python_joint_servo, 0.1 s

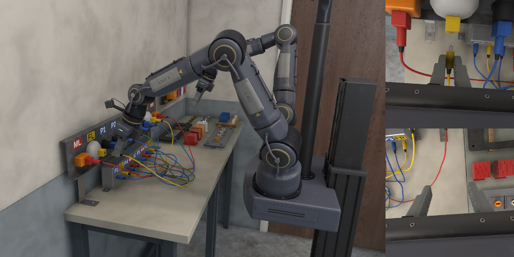R joints 9 3 3 105 -22 46 2, 467 -314 254, 41 0 -91, 0 -100 0, 60. L joints -7 30 -8 90 -24 38 13, 591 240 175, 41 0 -91, 0 -100 0, 13. Torso joints 515. Base. Camera 81 1189 571, 24 -93 -28, -96 -26 3
right.servo_j([0.162, 0.060, 0.060, 1.837, -0.385, 0.809, 0.030])
right.gripper.move(0.060)
left.servo_j([-0.116, 0.522, -0.134, 1.571, -0.427, 0.662, 0.225])
left.gripper.move(0.013)
torso.move(0.515)
base.move(0.000, 0.000, 0.000)

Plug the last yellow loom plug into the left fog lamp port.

left.servo_j([-0.103, 0.566, -0.123, 1.499, -0.413, 0.689, 0.206])
left.gripper.move(0.000)
